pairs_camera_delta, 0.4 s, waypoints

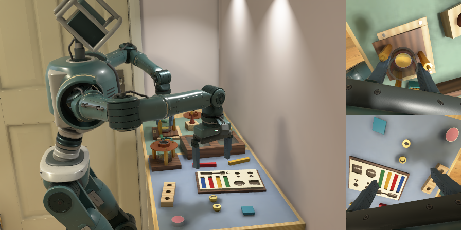R 123 140 1363, 2 94 34, -84 20 -50, 110. L -37 33 1947, 3 94 34, 91 11 -39, 55. Base. Camera 1594, -3 -94 -33

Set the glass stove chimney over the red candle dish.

R: position x=+0 y=+0 z=+0 rotation rx=-0.1 ry=+0.0 rz=+0.0 | L: position x=+0 y=+3 z=+0 grip=-3 | base forward=+0 left=+0 turn_left=+0.0
